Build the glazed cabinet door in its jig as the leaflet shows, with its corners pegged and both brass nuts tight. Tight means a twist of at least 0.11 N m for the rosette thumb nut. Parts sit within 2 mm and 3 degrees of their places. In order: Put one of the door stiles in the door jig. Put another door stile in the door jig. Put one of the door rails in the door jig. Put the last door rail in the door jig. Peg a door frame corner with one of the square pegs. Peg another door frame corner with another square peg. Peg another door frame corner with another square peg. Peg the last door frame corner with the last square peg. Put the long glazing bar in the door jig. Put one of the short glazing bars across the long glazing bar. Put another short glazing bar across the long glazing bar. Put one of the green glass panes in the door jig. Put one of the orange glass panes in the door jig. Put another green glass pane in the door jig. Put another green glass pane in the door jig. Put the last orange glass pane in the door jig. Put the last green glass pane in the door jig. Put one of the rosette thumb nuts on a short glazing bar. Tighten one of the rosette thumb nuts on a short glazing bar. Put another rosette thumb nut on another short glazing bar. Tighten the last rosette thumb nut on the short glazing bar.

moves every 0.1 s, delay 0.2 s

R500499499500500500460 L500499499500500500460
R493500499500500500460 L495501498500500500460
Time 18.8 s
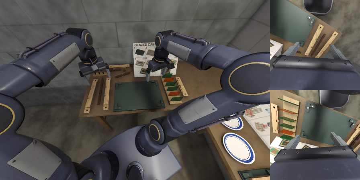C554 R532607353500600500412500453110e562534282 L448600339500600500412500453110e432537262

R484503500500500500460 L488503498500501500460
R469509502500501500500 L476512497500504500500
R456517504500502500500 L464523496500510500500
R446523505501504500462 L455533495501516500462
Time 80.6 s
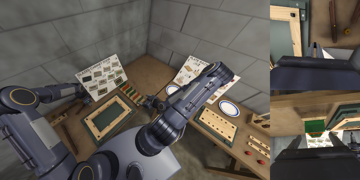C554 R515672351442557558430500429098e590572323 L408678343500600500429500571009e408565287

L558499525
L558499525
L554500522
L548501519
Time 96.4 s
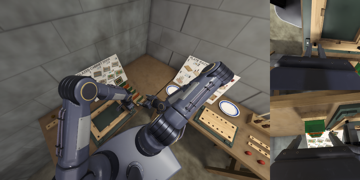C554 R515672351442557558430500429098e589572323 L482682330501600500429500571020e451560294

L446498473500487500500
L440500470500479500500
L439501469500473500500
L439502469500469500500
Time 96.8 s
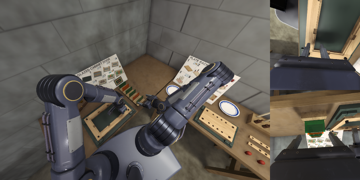C554 R515672351442557558430500429098e590572324 L465681321501600501420500561034e440553288

L440502469500468500500
L439503469499467500500
L439503470499467500500
L439503470500467501500
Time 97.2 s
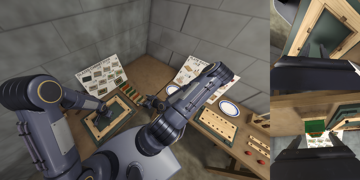C554 R515672351442557558430500429098e590572324 L439682308501600501402501519034e428549281

L439503469500467501500
L441503470500468500500
L440503470500468500500
L438504469499470501500
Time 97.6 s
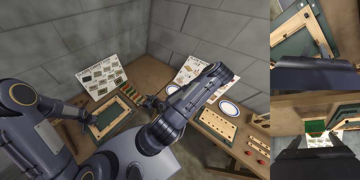C554 R515672351442557558430500429098e590572324 L411683295501600501406501466034e413549274

L440505470499475501500
L443505471500481500500
L448505474500488500500
L459505479500494501500
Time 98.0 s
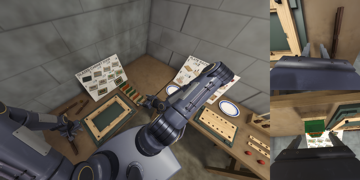C554 R515672351442557558430500429098e590572324 L388685284500600500424500435034e398552263

L475505487500498501500
L488503493
hold
hold
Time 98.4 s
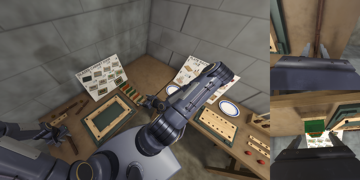C554 R515672351442557558430500429098e590572324 L373687276500600500430500429034e391555257

hold
hold
hold
L501500500
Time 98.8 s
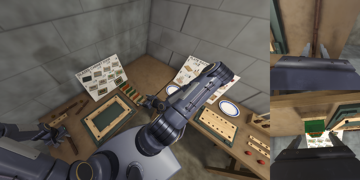C554 R515672351442557558430500429098e590572324 L373688276499600500429500429034e391555257

hold
L501499500
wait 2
L500511499
L500521499
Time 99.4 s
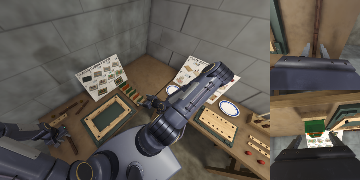C554 R515672351442557558430500429098e590572324 L373687276499600500429500429034e391555258

L501521499
L500514499
L500507500
hold
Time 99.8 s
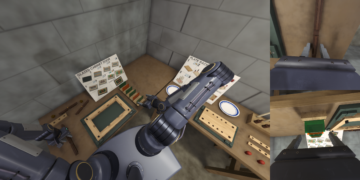C554 R515672351442557558430500429098e590572324 L373695276500600500430500429034e387561262

hold
L501499499500500500476
hold
hold
hold
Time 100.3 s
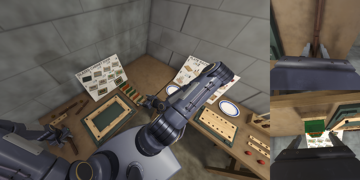C554 R515672351442557558430500429098e590572324 L373696276500600500430500429031e387561262

hold
hold
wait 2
L500496499
L501491500
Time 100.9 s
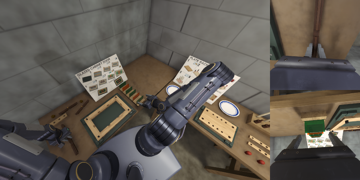C554 R515672351442557558430500429098e590572324 L373696276500600500430500429017e387561262

L508485508500501500500
L517481519500504500500
L529478533500513500500
L538477542500524500500
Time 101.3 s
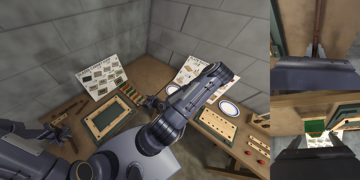C554 R515672351442557558430500429098e590572324 L377690280500600500428500431017e392557263

L543479546500533500500
L542482542500538499500
L544485538501540499500
L548488535501541500500
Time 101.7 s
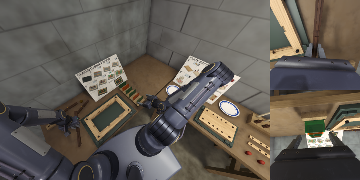C554 R515672351442557558430500429098e590572324 L395681301500600500403500475017e404551269

L552491531501541500500
L554493526500540500500
L558496522501541500500
L559501518501539500500
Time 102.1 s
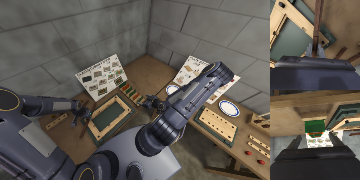C554 R515672351442557558430500429098e590572324 L418677314500600501406500535017e412550274

L559509516501532499500
L552516514500522499500
L535520509500511499500
L517519504500504500500
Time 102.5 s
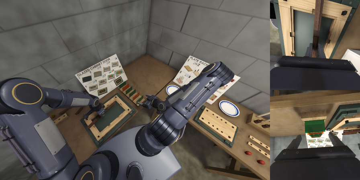C554 R515672351442557558430500429098e590572324 L439681320501600501427500568017e422554285

L505512501
hold
hold
hold
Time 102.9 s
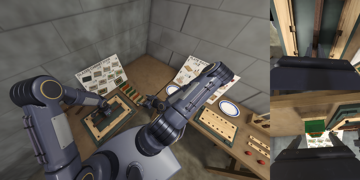C554 R515672351442557558430500429098e590572324 L443687321501600501430500571017e426558290

hold
hold
L499499498
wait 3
L499501499
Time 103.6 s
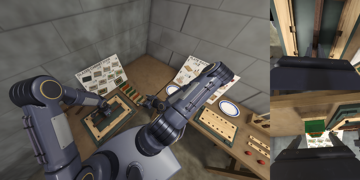C554 R515672351442557558430500429098e590572323 L443687321501600501429500571017e426558290

L499503499
L499505499
L499504498
L498503497
L498502497
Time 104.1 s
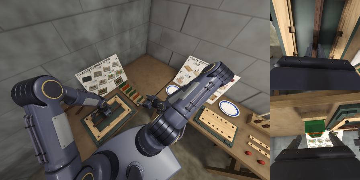C554 R515672351442557558430500429098e590572323 L443688321501600501429500571017e426559291

L498503498
L499505498
L500506499
L500505499
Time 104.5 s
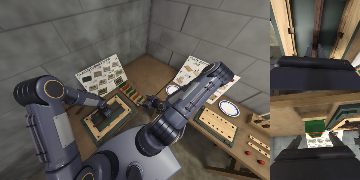C554 R515672351442557558430500429098e590572323 L442690321501600501429500571017e426560292

L500503500500500500500
L500502499
hold
hold
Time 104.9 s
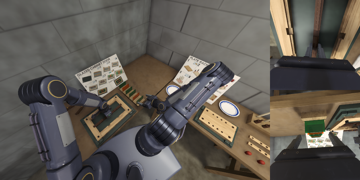C554 R515672351442557558430500429098e590572324 L442691321501600500429500571017e426561293

L500499499
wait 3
L499500499500500500511
hold
hold
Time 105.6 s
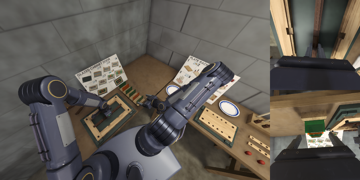C554 R515672351442557558430500429098e590572323 L443691321501600500430500571017e426561293

hold
L500498499
L500495499
L501492499
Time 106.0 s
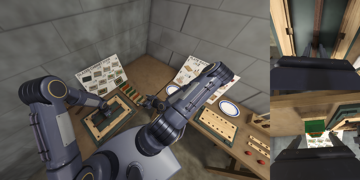C554 R515672351442557558430500429098e590572323 L442691321501600500429500571028e426561292

L500489499
L497486499500500500504
L487483501
L473483505500498500500
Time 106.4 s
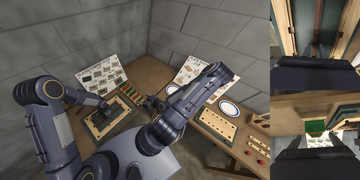C554 R515672351442557558430500429098e590572323 L442687321500600500430500571028e425558290

L454487509500494500500
L440493512500491500500
L433498514500489500500
L430500514500487500500
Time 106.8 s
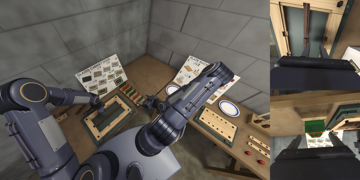C554 R515672351442557558430500429098e590572324 L425682325500600500424500565032e413557283

L429502514501485500500
L432504513501486501500
L434505513500489501500
L440506512500492500500
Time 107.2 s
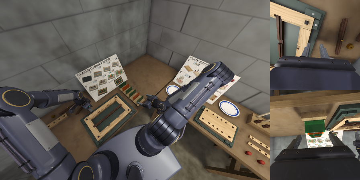C554 R515672351442557558430500429098e590572323 L395683331501600501413500549032e399564280

L454507510500495500500
L470506506
L486503503
L496500500501500501500
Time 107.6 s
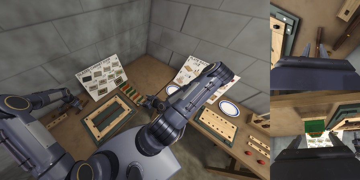C554 R515672351442557558430500429098e590572323 L375686335501600500409501542032e391573280

hold
hold
hold
hold
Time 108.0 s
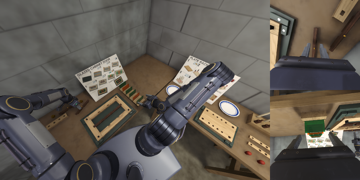C554 R515672351442557558430500429098e590572323 L374686336500600501409500542032e391574280

hold
L501500499
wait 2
L500499499
hold
L500509499
L500522498
L499525497
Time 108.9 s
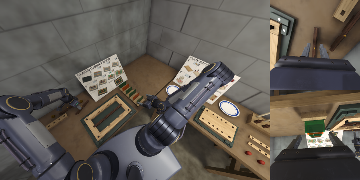C554 R515672351442557558430500429098e590572323 L374689336500600501409500542032e390574281

L499519498
L500510499
L500503499
hold
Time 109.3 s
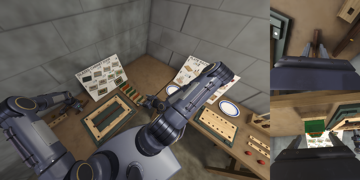C554 R515672351442557558430500429098e590572323 L374696335500600501409500542032e389580283

L500500499500500500477
hold
hold
hold
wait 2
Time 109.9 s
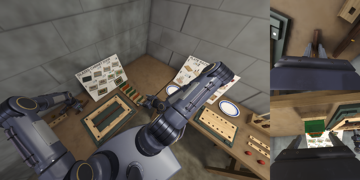C554 R515672351442557558430500429098e590572323 L374696335500600501409500542018e389580283

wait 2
L500495499
L501490498
L506483491500499500500
L513477482500496500500
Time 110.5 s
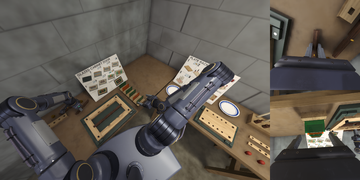C554 R515672351442557558430500429098e590572323 L374694335500600501409500542017e390579282

L524471470500488500500
L535469461500478500500
L547474461500469500500
L556481467500463499500
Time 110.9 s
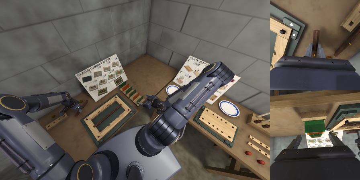C554 R515672351442557558430500429098e590572323 L386682322499600501402499520017e396563276

L562489475500460499500
L564494481500460500500
L567498485500460500500
L567502488501462500500
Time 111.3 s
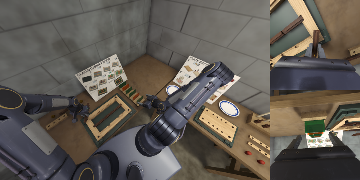C554 R515672351442557558430500429098e590572324 L413678312499600501407499463017e414550276

L560510490501471500500
L552516491501480499500
L535520493500489499500
L518519496500495499500
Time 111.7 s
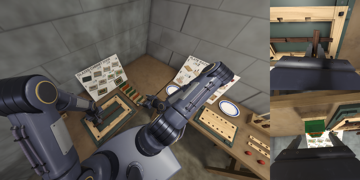C554 R515672351442557558430500429098e589572324 L434681309498600502426500432017e437549283

L506512498
L501504499
hold
hold
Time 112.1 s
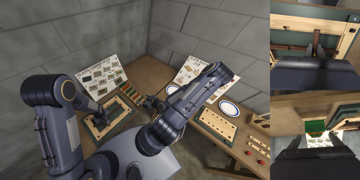C554 R515672351442557558430500429098e590572324 L439687308499600501430500429017e441553287

L499500499
L499502498500501500500
L498503498
L499504498
L500503498
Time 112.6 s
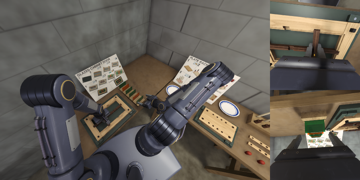C554 R515672351442557558430500429098e590572324 L439688308499600501429500430017e440553288

L501502497
L501502497
L500504497
L500506498
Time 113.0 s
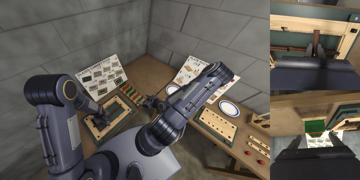C554 R515672351442557558430500429098e590572324 L439689308498600502429500429017e441554289

L500506498
L500505499499501500500
L500503499
hold
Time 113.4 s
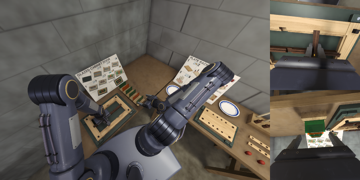C554 R515672351442557558430500429098e590572323 L439691308499600501429500430017e441556291

hold
hold
L500499499500500500500
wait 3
L500500499500500500511
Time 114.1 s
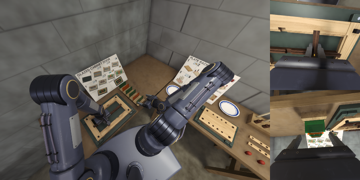C554 R515672351442557558430500429098e590572324 L439691308499600500429499430017e440556291

hold
hold
hold
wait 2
L499498499
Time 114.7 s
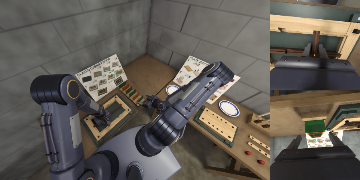C554 R515672351442557558430500429098e590572324 L439691308499600500429499430028e441556291

R500500499 L499494499501500500500
R500503499 L500490498
R500512498 L500488498
R500516498500501500500 L496485500500500500504
R500510499 L488480504500499500500
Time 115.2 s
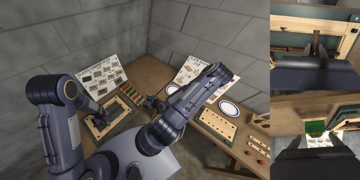C554 R515675351442557558430500429098e591575325 L439688308499600501429500430028e441553288

L475479508500495500500
L456483515500486499500
L442489521500476499500
L437495523500467500500
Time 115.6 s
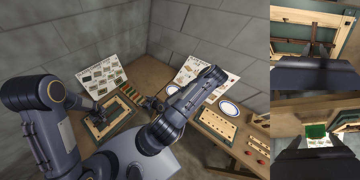C554 R515678351442557558429500430098e591579327 L428680312499600501436500424032e433549282

L438499523500462500500
L439501523500459500500
L439503522501459500500
L438505523501458500500
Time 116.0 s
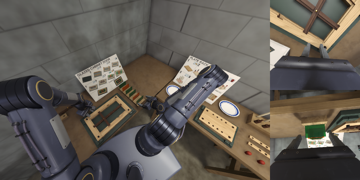C554 R515678351442557558429500430098e591579327 L402679322500600500483500401032e423554285

L438505523501459500500
L438505523500460500500
L438506523500462500500
L439507523501470500500
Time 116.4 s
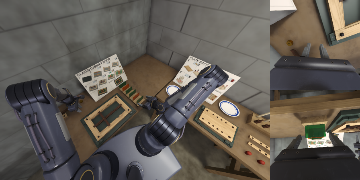C554 R515678351442557558429500430098e591579327 L373682333500600499550499413032e414567292

L443507521501479501500
L456507516501489501500
L471506510
L487503504
